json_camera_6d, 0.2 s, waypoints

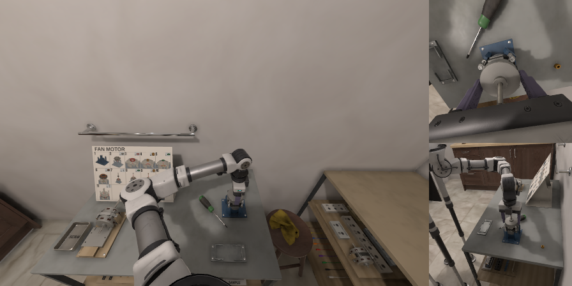R 102 244 678, 0 81 58, 3 -58 81, 74. Base. Camera 713, 0 -81 -58
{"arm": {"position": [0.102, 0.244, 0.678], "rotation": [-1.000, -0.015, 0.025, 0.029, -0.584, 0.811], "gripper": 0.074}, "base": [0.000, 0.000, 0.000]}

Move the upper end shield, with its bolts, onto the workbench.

{"arm": {"position": [0.102, 0.239, 0.675], "rotation": [-0.999, -0.016, 0.029, 0.033, -0.584, 0.811], "gripper": 0.064}, "base": [-0.001, 0.000, 0.000]}
